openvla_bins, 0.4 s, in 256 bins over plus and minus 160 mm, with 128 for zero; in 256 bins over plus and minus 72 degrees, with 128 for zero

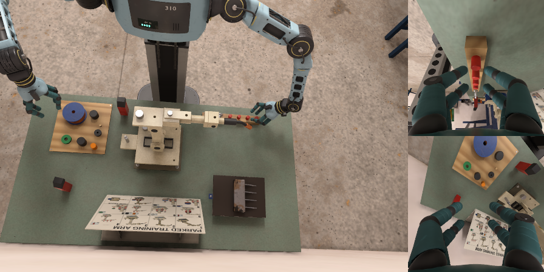R -556 -102 1008, 3 53 85, 84 -48 26, 45, tips 19 -31 131, 19 30 131, -19 30 131, -19 -30 131. L 255 -99 1406, -66 23 72, -4 94 -33, 27, tips 19 22 131, 19 -22 131, -19 -21 131, -19 21 131. Base. Camera 1325, 11 -33 -94

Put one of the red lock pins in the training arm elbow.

128 128 128 128 128 128 103 128 128 128 128 128 128 128 128 128 128 128 128 128 129 132 128 128 128 48 128 129 128 128 127 128 128 128 128 128 128 128 128 128 128
